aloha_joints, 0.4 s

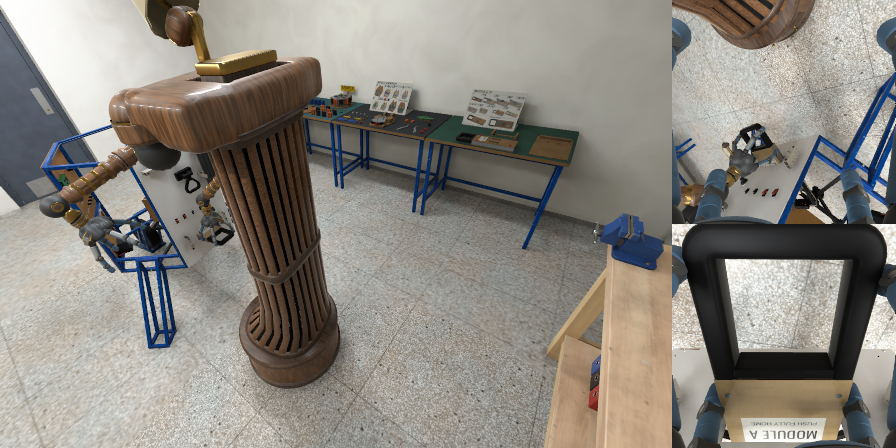R joints 22 48 -108 41 69 -49 -11, 677 -191 564, 0 0 -100, 71 70 0, 181, tips 0 -106 179, 97 9 181, 9 95 182, -96 -9 181. L joints -31 80 109 115 -86 -99 -167, 466 353 985, -24 -34 -91, -22 93 -29, 195, tips 0 110 179, 110 0 179, 0 -110 179, -110 0 179. Torso joints 460. Base. Camera -820 718 1759, 41 -68 -61, -88 -46 -7
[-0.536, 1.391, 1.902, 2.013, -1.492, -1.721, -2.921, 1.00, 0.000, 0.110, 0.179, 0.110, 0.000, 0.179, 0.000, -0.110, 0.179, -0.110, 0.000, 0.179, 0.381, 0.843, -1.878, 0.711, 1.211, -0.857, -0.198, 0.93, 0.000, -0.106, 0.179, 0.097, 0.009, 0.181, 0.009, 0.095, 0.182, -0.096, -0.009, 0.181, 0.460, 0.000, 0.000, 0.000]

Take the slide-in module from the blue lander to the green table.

[-0.537, 1.391, 1.902, 2.016, -1.492, -1.721, -2.923, 1.00, 0.000, 0.110, 0.179, 0.110, 0.000, 0.179, 0.000, -0.110, 0.179, -0.110, 0.000, 0.179, 0.547, 0.864, -2.032, 0.982, 1.067, -0.854, 0.020, 0.85, 0.001, -0.081, 0.184, 0.063, -0.022, 0.182, -0.015, 0.060, 0.183, -0.058, 0.017, 0.182, 0.460, 0.000, 0.000, 0.001]
